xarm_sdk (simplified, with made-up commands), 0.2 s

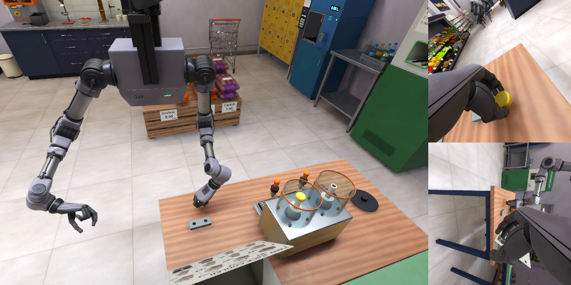R 399 -341 133, 67 38 -64, -50 86 0, 36, tips 15 21 125, 23 72 125, 5 72 126, -11 40 66, -27 38 59. L 291 183 45, 0 0 -100, -33 94 0, 33, tips 15 -23 124, 23 -71 125, 5 -70 125, -11 -40 60, -27 -38 55. Base. Camera 969 100 1038, -75 15 -64, 17 99 3
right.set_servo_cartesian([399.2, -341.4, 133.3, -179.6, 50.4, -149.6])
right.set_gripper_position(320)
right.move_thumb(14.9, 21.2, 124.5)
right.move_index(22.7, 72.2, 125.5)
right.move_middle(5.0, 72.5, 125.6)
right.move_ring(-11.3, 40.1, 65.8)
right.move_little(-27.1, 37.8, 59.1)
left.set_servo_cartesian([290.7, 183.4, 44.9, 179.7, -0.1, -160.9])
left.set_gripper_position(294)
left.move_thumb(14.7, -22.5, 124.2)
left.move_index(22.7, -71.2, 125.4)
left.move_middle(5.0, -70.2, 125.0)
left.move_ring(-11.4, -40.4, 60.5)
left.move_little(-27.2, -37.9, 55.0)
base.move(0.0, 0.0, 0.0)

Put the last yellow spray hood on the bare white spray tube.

right.set_servo_cartesian([399.1, -341.2, 133.2, -179.6, 50.4, -149.6])
right.move_thumb(15.0, 20.7, 124.5)
right.move_index(22.9, 72.7, 126.0)
right.move_ring(-11.4, 40.4, 66.0)
right.move_little(-27.4, 37.8, 58.8)
left.set_servo_cartesian([312.5, 204.3, 89.8, 179.7, -0.1, -149.8])
left.set_gripper_position(164)
left.move_thumb(16.7, -40.0, 119.7)
left.move_index(21.7, -61.7, 123.3)
left.move_middle(5.0, -62.5, 122.5)
left.move_ring(-11.4, -40.9, 57.8)
left.move_little(-27.2, -37.9, 53.7)
